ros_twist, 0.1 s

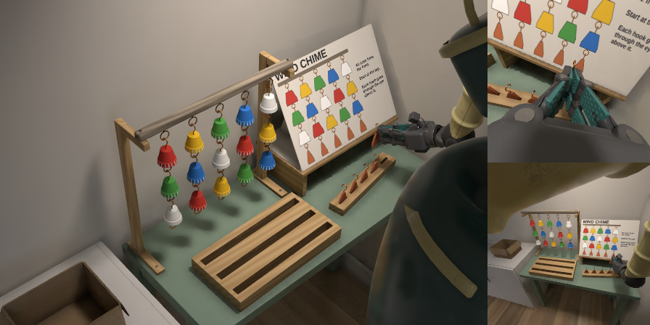R 744 -526 168, 86 27 -43, 30 -96 0, 2. Camera -308 685 1403, 63 -42 -66, -55 -83 1

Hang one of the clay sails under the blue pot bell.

twist: {linear: {x: -0.020, y: 0.222, z: -0.004}, angular: {x: 0.00, y: 0.01, z: -0.10}}
gripper: {position: 0.000}
